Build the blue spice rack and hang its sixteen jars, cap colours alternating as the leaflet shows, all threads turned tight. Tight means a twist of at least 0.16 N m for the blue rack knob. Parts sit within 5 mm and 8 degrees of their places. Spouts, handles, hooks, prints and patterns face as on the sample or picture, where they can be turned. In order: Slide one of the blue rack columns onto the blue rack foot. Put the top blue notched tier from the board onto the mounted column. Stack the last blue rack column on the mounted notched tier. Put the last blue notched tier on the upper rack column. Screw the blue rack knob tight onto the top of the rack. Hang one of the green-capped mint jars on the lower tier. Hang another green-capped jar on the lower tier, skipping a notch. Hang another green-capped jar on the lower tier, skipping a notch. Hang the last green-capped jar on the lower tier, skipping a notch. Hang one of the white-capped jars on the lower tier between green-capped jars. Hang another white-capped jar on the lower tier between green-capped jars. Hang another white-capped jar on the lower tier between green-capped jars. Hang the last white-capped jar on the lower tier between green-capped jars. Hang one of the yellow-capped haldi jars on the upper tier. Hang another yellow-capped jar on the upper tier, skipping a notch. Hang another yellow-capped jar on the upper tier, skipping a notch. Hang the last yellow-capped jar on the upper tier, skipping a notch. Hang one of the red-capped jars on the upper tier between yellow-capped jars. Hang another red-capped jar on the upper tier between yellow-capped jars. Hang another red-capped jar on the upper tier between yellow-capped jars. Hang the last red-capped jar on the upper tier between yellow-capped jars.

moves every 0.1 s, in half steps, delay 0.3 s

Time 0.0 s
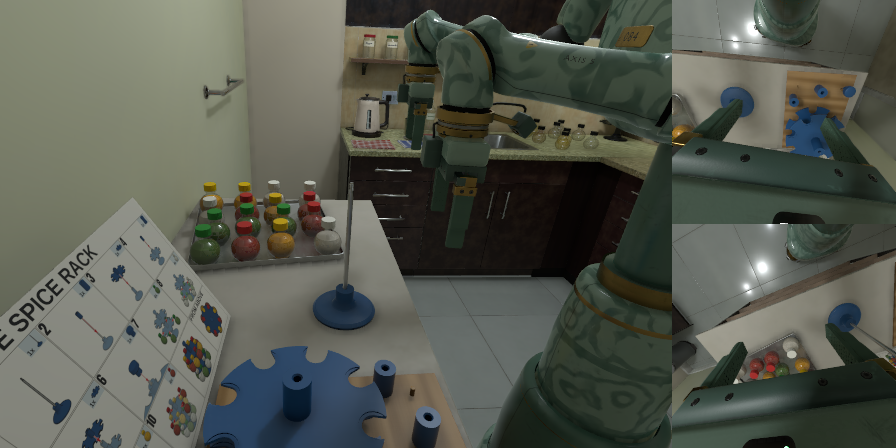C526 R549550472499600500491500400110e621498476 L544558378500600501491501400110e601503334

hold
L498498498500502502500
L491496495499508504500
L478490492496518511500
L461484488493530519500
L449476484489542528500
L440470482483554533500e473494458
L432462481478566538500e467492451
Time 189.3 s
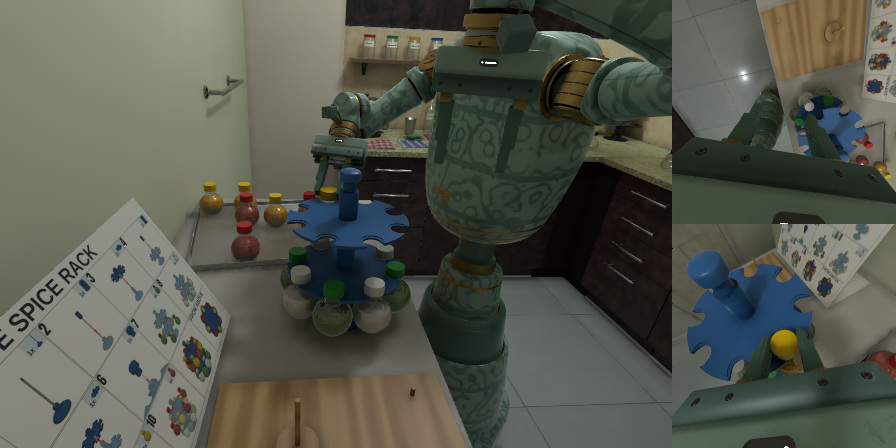C526 R502571440479566428404500529035e518563546 L543534368500600500408500539060e611504359

R569500489
R567500478e520518464
R564500469
R557498461
R548498457
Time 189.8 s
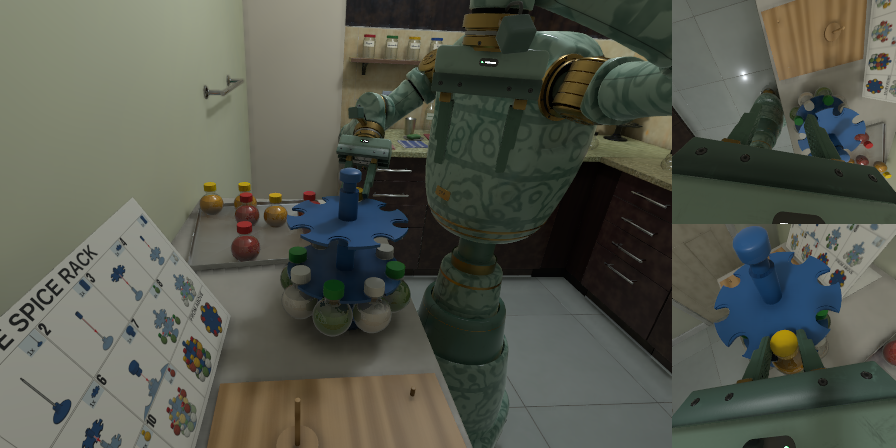C526 R519571440478566428404500529035e522568542 L543534368500600500408500539060e611504359

R534498465
R520498476
R509498488
hold
hold
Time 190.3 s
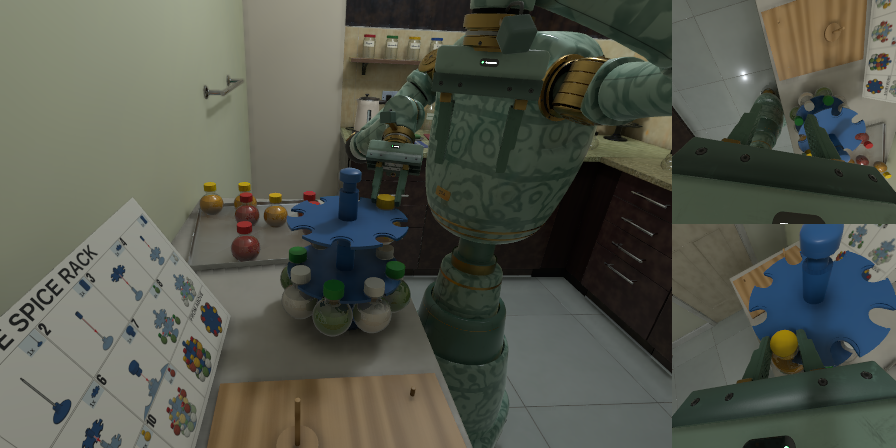C526 R531571430478566428404500529035e526569531 L544534368500600500408500539060e611504359

hold
hold
R502500500500500500521
hold
hold
hold
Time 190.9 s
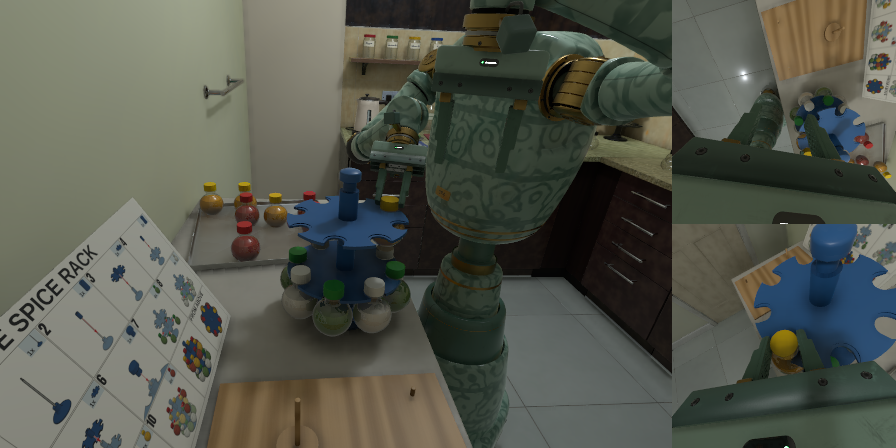C526 R532571429479566428404500529052e526569530 L543534368500600500408500539060e611504359

R502492507
R504482516
R503472530e496500509
R499466545500504500500
R485478560500508500500
R460500570500512500500
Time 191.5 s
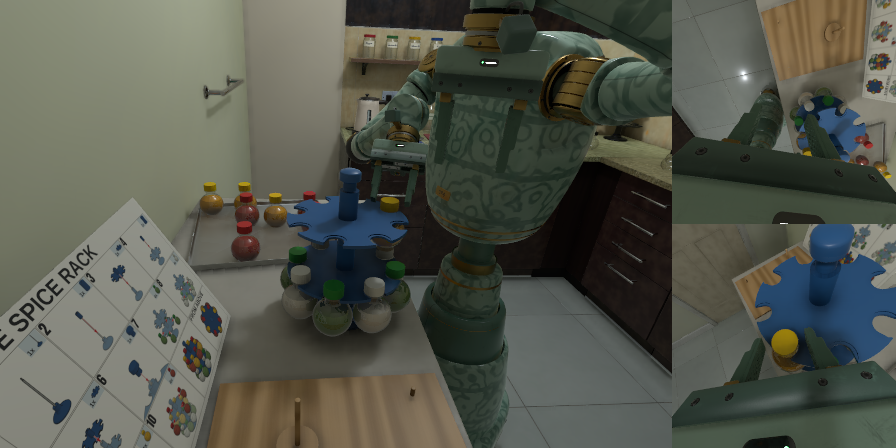C526 R532569431479566428404500528056e526569531 L544534368500600500408500539060e611504359

R440520575500514500500e495510585
R432530580500516500500e503512594
R430532581502518500500e506506597
R428532581502518500500e509500595
R428532581500518500500e513496594
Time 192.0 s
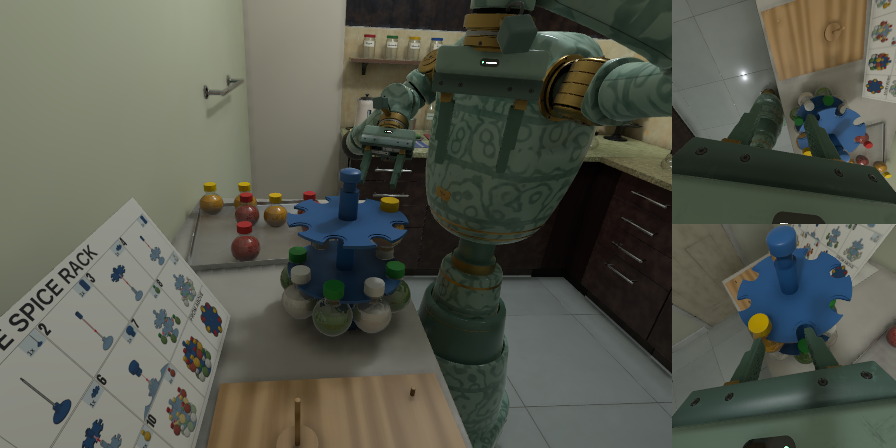C526 R523568448472565430407500537056e524570549 L543534368500600500408500539060e611504359

R429532583500518500500e516494593
R429532583500518500500e519488587
R430532581500518500500e521484582
R428532581500518500500e522480576
R428532581500518500500e524478568
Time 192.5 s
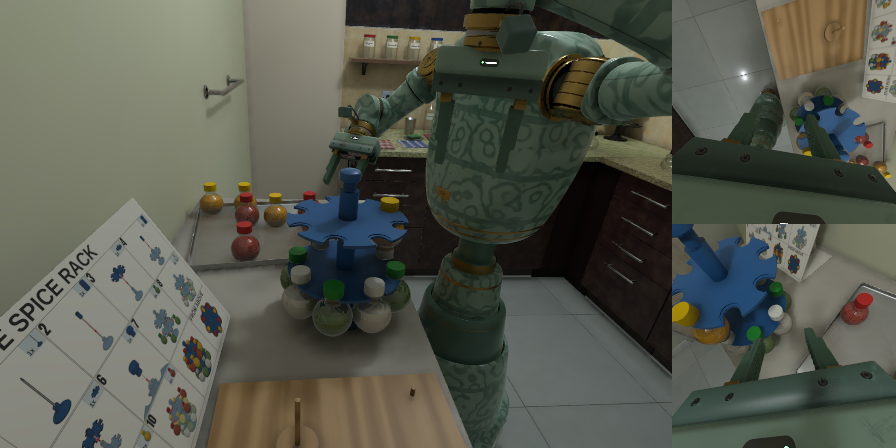C526 R504576470461566435414500552056e528569574 L543534368500600500408500539060e611504359

R430532581502518500500
R429532583502518500500
R429532583500518500500
R430532581500518502500
R432530580500518502500
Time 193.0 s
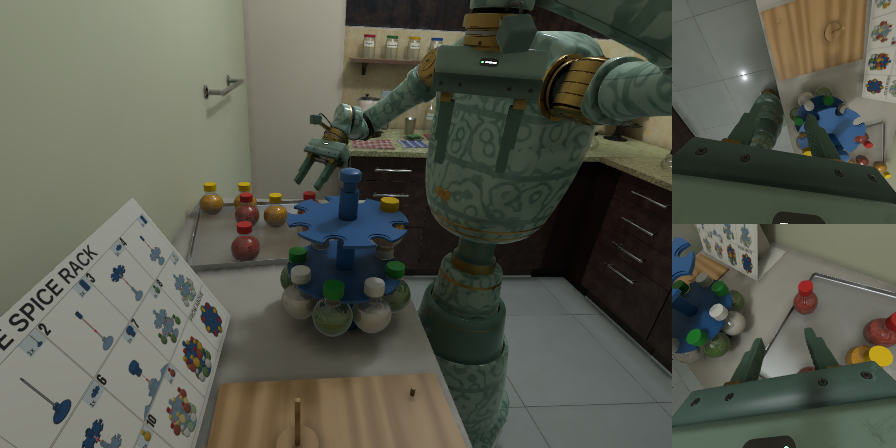C526 R485585492451566443424500565056e533562592 L543534368500600500408500539060e611504359

R436530574500516500500e514488524
R447524561500514500500
R464516543500510500500
R479508526502506500500
hold
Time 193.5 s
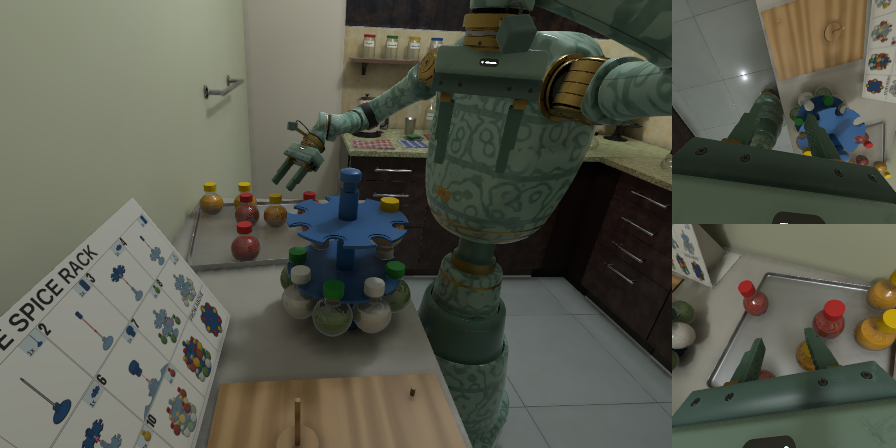C526 R467593513443566451435500576056e537557601 L544534368500600500408500539060e611504359

hold
hold
hold
hold
R502516500
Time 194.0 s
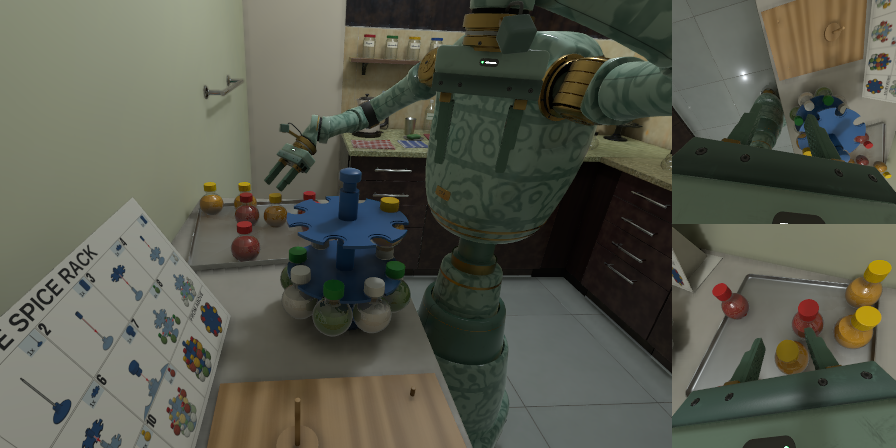C526 R463595517441566453438500578056e537557601 L543534368500600500408500539060e611504359

R502532500
R502540499
R502536499
R502524500
R502512500
hold
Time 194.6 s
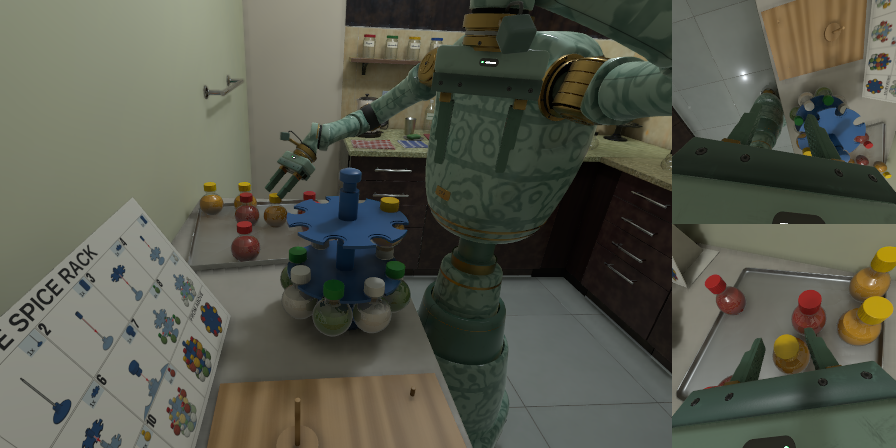C526 R463603517441566453438500578056e539560600 L543534368500600500408500539060e611504359

R500500500
R500498500500500500460
R500498500500500500460
R500500500500500500460
R500500500500500500490
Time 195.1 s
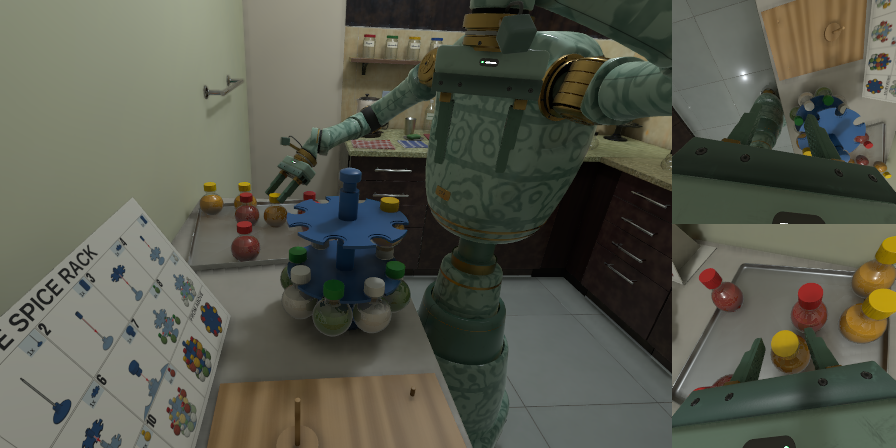C526 R463604517441566453438500578051e539560600 L543534368500600500408500539060e611504359

R502500500500500500490
R502500500500500500490
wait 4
R500484500
R500468498
R506452485500496500500
R515444467500492500500
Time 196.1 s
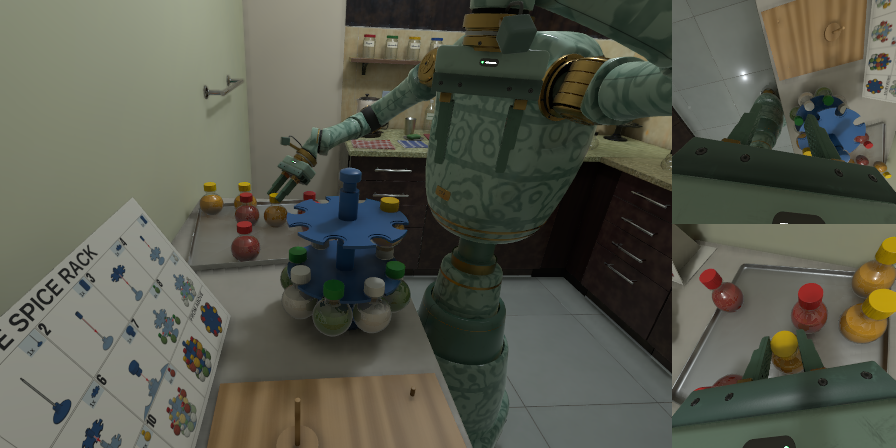C526 R463604517441566453438500578035e539560600 L544534368500600500408500539060e611504359

R528448437500484500500
R537456412498478501500e475516461
R542460401498476501500e472522449
R544462400500474500500e467518444
R544460400500474500500
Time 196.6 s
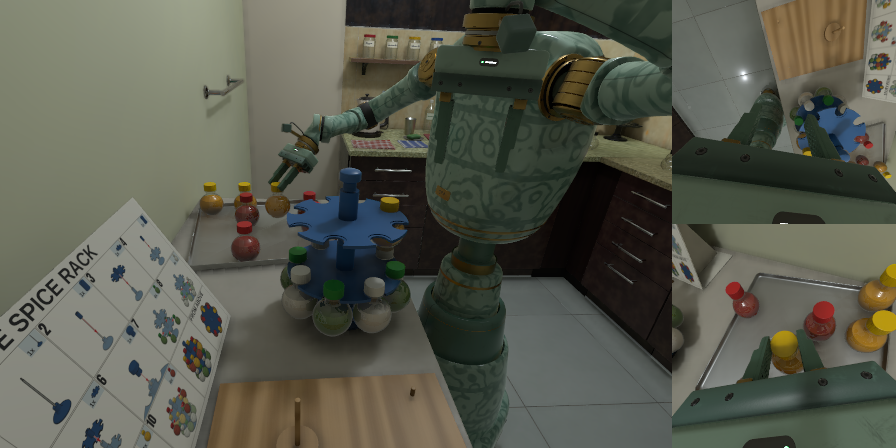C526 R466593510444566450433500574035e535558598 L544534368500600500408500539060e611504359

R544460400500474500500
R544460400500474500500
R544462400498476500500
R544462400498476500500e469502420
R545462402500474500500e472498416
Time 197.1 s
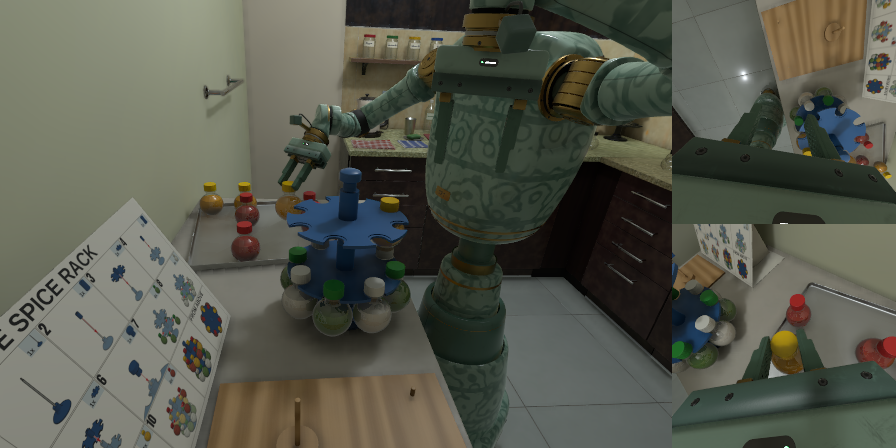C526 R478583483457566438418500557035e526562583 L543534368500600500408500539060e611504359

R542464407500476500500
R538466417500480500500
R530474438500484500500
R521482460498490500500
R509490482498494500500
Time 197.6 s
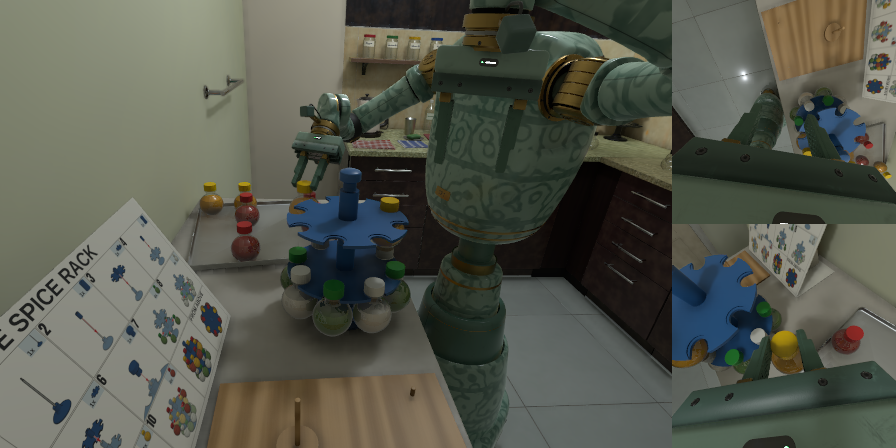C526 R490572454474566430406500535035e516560558 L543534368500600500408500539060e611504359

hold
hold
R501500502
hold
hold
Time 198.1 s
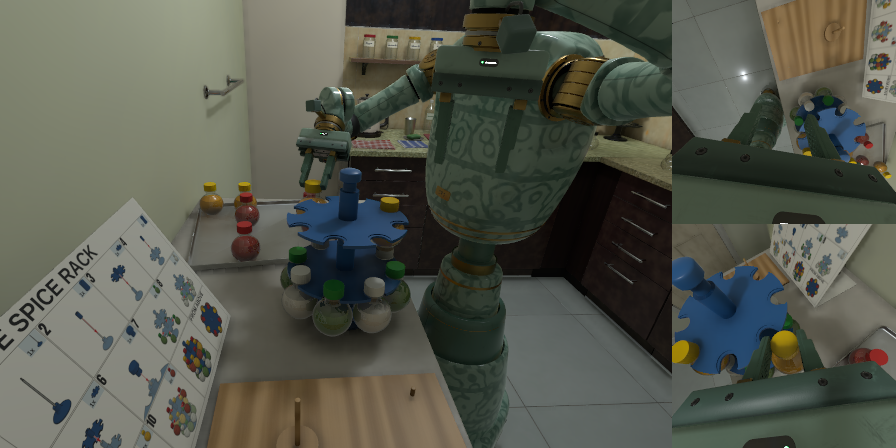C526 R493569446479566428404500528035e515558553 L543534368500600500408500539060e611504359

hold
R504498491
R509498482
R515498473
R518498470
R520498470
R517500475
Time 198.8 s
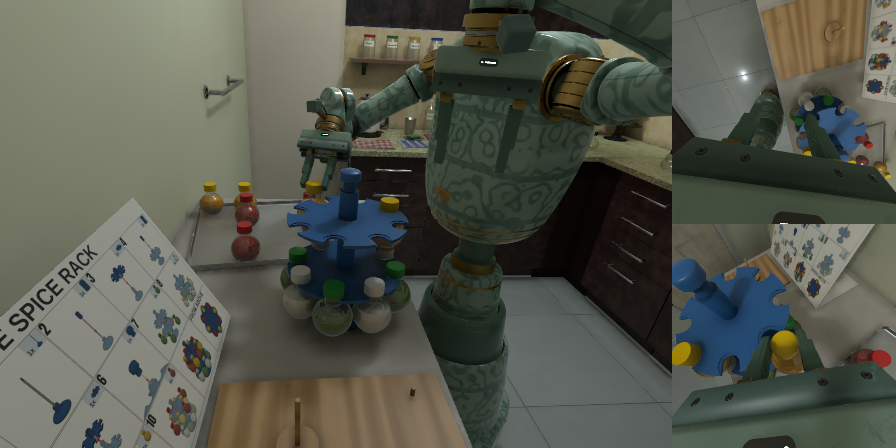C526 R494569444479566428404500529035e515559550 L543534368500600500408500539060e611504359

R510506486
R505510497e509512496
R509506504
R520500511
R537500516
